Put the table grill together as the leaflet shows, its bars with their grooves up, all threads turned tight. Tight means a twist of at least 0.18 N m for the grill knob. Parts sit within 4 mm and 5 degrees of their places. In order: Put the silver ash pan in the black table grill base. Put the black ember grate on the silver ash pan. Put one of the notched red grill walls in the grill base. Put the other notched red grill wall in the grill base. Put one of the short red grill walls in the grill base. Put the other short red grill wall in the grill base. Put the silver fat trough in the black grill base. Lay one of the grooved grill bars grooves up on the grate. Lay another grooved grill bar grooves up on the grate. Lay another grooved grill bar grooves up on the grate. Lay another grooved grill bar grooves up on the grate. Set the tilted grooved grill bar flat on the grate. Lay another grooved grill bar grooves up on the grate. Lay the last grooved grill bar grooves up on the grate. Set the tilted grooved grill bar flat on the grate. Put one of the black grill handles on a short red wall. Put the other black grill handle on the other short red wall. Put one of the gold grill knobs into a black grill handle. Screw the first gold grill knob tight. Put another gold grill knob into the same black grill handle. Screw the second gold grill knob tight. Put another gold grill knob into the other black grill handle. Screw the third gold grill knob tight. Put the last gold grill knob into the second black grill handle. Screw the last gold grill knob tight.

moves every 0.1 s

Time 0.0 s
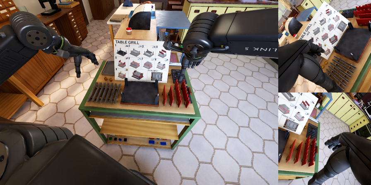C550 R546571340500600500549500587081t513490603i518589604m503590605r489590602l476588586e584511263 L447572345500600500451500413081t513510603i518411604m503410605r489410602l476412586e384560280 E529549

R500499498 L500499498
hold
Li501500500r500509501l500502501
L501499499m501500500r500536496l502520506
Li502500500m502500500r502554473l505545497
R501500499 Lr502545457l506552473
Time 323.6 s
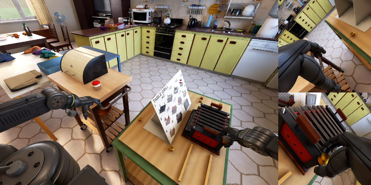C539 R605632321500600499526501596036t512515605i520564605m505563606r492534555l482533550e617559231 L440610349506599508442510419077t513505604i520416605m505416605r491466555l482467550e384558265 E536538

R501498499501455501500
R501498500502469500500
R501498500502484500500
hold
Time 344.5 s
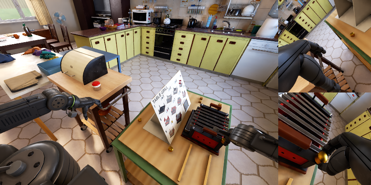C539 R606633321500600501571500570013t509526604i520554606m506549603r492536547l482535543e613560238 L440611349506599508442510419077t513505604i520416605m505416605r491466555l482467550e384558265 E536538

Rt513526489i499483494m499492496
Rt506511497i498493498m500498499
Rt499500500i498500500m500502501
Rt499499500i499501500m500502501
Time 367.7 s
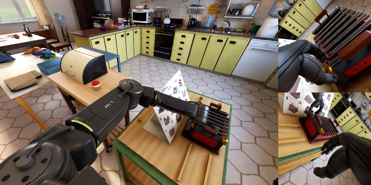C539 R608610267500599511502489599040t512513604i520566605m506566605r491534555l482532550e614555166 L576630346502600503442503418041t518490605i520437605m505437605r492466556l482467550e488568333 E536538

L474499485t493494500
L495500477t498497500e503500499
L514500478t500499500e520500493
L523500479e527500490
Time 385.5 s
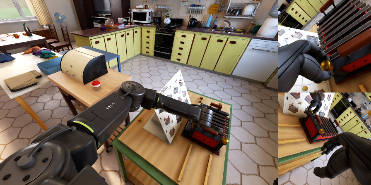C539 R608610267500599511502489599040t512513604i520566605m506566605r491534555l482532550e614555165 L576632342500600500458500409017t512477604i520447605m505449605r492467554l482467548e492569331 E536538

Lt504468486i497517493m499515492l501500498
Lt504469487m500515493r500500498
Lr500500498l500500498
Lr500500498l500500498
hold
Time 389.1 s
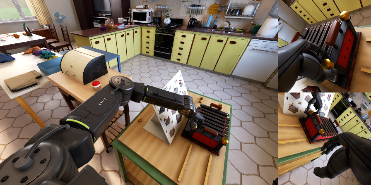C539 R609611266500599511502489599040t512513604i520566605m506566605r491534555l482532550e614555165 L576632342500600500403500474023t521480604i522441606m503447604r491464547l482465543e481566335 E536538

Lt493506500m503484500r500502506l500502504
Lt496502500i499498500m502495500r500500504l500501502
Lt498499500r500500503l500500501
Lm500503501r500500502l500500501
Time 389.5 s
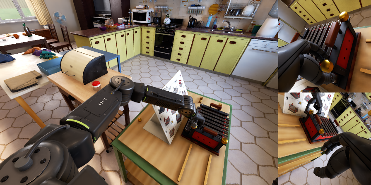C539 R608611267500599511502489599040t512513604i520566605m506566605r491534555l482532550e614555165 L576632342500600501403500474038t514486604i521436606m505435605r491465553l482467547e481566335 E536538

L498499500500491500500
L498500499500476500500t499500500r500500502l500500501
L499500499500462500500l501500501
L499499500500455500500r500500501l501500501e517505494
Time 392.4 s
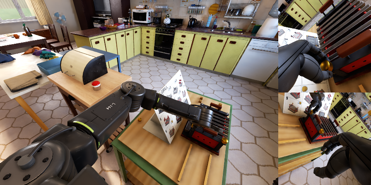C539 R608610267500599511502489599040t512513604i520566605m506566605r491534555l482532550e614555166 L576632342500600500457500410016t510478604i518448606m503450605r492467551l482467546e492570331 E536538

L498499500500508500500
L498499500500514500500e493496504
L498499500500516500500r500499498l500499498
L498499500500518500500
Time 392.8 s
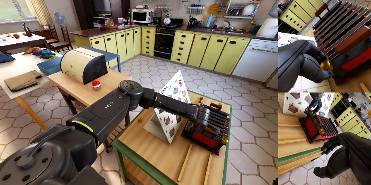C539 R608610267500599511502489599040t512513604i520566605m506566605r491534555l482532550e614555166 L576632342500600500446500416016t513478604i518447606m502451605r492467549l482466544e489569332 E536538

L498499500500518500500
L498499500500518499500
L499499500500518499500t500468486i500520492m502511494r500499499
L499499500500518500500
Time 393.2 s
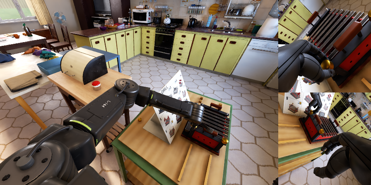C539 R608611267500599511502489599040t512513604i520566605m506566605r491534555l482532550e614555165 L576632343500600501429500430015t517477604i519447606m503452604r492466548l482465543e485568334 E536538

L499499499499518500500
L499499499500518500500t496468486i494518492r499499500e495494503
L499499499500518500500
L499499499500518500500
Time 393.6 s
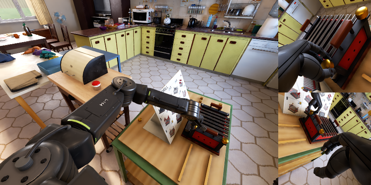C539 R609610266500599511502489599040t512513604i520566605m506566605r491534555l482532550e614555165 L576632343500600501415500447014t519476604i523448606m504452605r491465547l482465543e483566335 E536538

L499499499499518500500t492470486i494519491
L500499499500518499500
L500499499500518499500
L500499499500515500500t489471486i497522491m501509495
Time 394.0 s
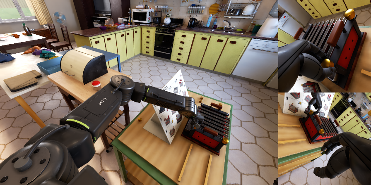C539 R609610266500599511502489599040t512513604i520566605m506566605r491534555l482532550e614555165 L576632343500600500406500466013t522475604i519446606m504453604r491464547l482465543e482565335 E536538

L500499498500510500500
Lt485471486
Li502524490m501506496
hold
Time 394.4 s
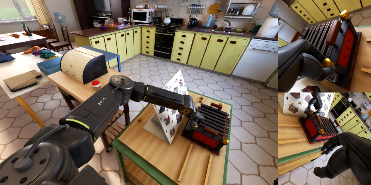C539 R609610266500599511502489599040t512513604i520566605m506566605r491534555l482532550e614555165 L576632343500600500403500474012t523475604i514445606m504454603r491464547l482465543e481565335 E536538

L500498497
Lt492484495i500513496m500503499
Lt500499500i498501500m499500500
Lt500501500i498500500m500499500
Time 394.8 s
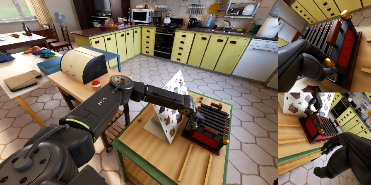C539 R608610266500599511502489599040t512513604i520566605m506566605r491534555l482532550e614555165 L576632343500600500404500474014t523476604i517444606m504454604r491464547l482465543e481565335 E536538

Li499499500m500498500
Lt499501500i499498500m500497500
Lt499502500m500496500
Lt494508500i500492499m501485501r500500501l500501503
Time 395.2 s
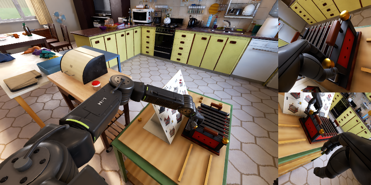C539 R608610266500599511502489599040t512513604i520566605m506566605r491534555l482532550e614555165 L576632343500600500403500474019t524478604i515442606m504452603r491464547l482465543e481565335 E536538

Lt491511500i502490499m501478501r500502505
Lt491508500i502493499m502477500l500502505
Li503498499m501491500r500501503l500500503
Li503501500m501501500r500500502l500500503
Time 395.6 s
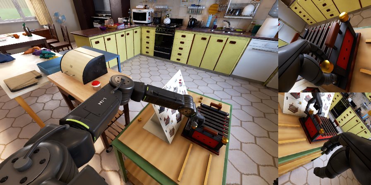C539 R608610267500599511502489599040t512513604i520566605m506566605r491534555l482532550e614555165 L576631343500600500403500475043t514487604i518434605m505430604r491466552l481467547e481565336 E536538

Lt498500500m500505501l501500501
Lr500500502l501500501
Ll501500501
Lr500500502
Ll500500501
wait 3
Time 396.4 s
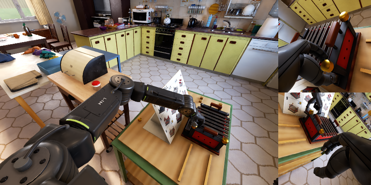C539 R608610266500599511502489599040t512513604i520566605m506566605r491534555l482532550e614555165 L576631342500600500403500475040t513487604i519435605m505434605r491466555l482467550e481565336 E536538

hold
L497500499
hold
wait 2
L499483500
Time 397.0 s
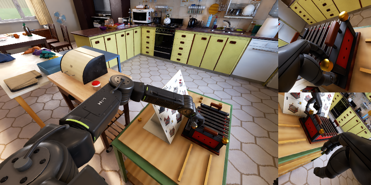C539 R609610266500599511502489599040t512513604i520566605m506566605r491534555l482532550e614555165 L575632342500600500403500475040t513487604i519435605m505434605r491466555l482467550e481565336 E536538

L499465500e497481503
Re501499502 L497447500e494471504
L493441501e490469505
L480443504500502500500e477471505
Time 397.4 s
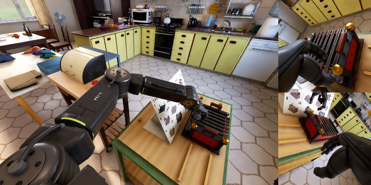C539 R608610267500599511502489599040t512513604i520566605m506566605r491534555l482532550e614555165 L575617343500600501403500474040t513487604i519435605m505434605r491466555l482467550e478557337 E536538

L465452508500503500500e464476506
L451462512500504500500
L444468514499505499500
L441473515499506499500
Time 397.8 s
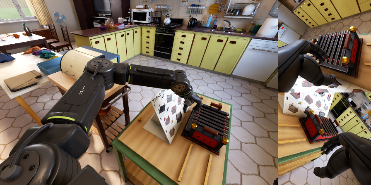C539 R608610267500599511502489599040t512513604i520566605m506566605r491534555l482532550e614555165 L561602346501600501402501479040t513487604i519435605m505434605r491466555l482467550e463550339 E536538

L440475515499506499500
L440475516500506500500
L440476516500506500500e448497490
L440477518500505500500e451496487
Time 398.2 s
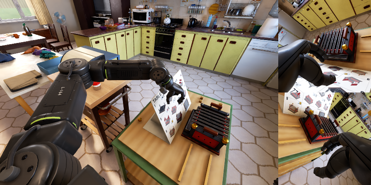C539 R609610267500599511502489599040t512513604i520566605m506566605r491534555l482532550e614555165 L540593351503600501401503486040t513487604i519435605m505434605r491466555l482467550e443549337 E536538

L441479520500505500500
L441483524499504500500
L442486527499503500500
L444491532
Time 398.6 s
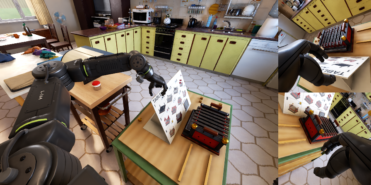C539 R609610267500599511502489599040t512513604i520566605m506566605r491534555l482532550e615555165 L520587359504600500401504491040t513487604i519435605m505434605r491466555l482467550e427550331 E536538

L446498535500501500500
L454513533
L463530528
L477547517
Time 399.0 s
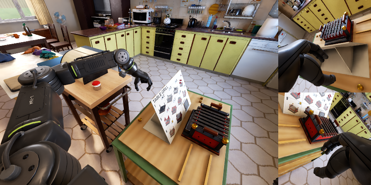C539 R609610267500599511502489599040t512513604i520566605m506566605r491534555l482532550e615555166 L504590371504600500400504492040t513487604i519435605m505434605r491466555l482467550e420553327 E536538

L488557508e499512500
L496563501e502511502
L499564499
L500565499
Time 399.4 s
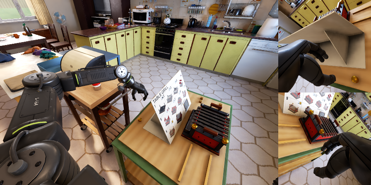C539 R609610267500599511502489599040t512513604i520566605m506566605r491534555l482532550e615555166 L501612373504600500400504492040t513487604i519435605m505434605r491466555l482467550e420557327 E536538

L499564499
L499564499
L499563499
L500558499
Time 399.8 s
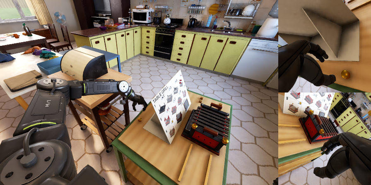C539 R609610267500599511502489599040t512513604i520566605m506566605r491534555l482532550e615555165 L501634373503600500400503492040t513487604i519435605m505434605r491466555l482467550e424565329 E536538

L500550499e516519505
L500533498
hold
hold
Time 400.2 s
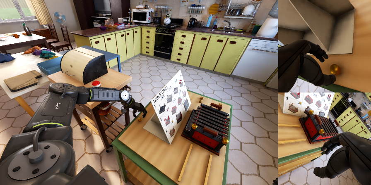C539 R609610267500599511502489599040t512513604i520566605m506566605r491534555l482532550e615555165 L501648373503600500400503492040t513487604i519435605m505434605r491466555l482467550e428570330 E536538

L499499499
hold
L500500500
L501505500
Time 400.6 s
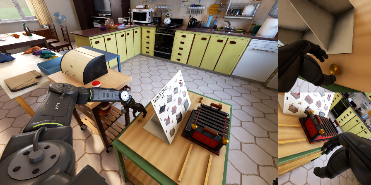C539 R609610267500599511502489599040t512513604i520566605m506566605r491534555l482532550e615555165 L501648373503600501400503491040t513487604i519435605m505434605r491466555l482467550e428570330 E536538

L502510500500501500500
L502514500
L501514500
L500512499
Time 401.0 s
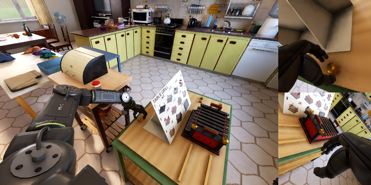C539 R609610267500599511502489599040t512513604i520566605m506566605r491534555l482532550e615555165 L501653373503600500400503492040t513487604i519435605m505434605r491466555l482467550e430573330 E536538

L499510499
L499507499
L499505499
hold
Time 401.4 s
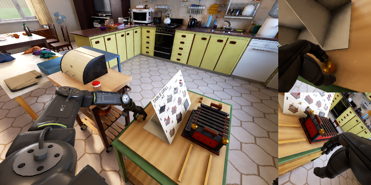C539 R609610267500599511502489599040t512513604i520566605m506566605r491534555l482532550e615555165 L501656373503600500400503492040t513487604i519435605m505434605r491466555l482467550e431575330 E536538

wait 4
L500499499
L501498499
hold
hold
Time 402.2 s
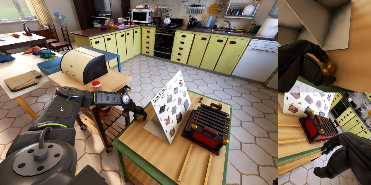C539 R609610267500599511502489599040t512513604i520566605m506566605r491534555l482532550e615555165 L502656373503600500400503492040t513487604i519435605m505434605r491466555l482467550e431575330 E536538

hold
Lt500497500i500503500m500503500
Lt500495500i500505500m500505500
Lm500505500
Lt500496500i500505500m500505500
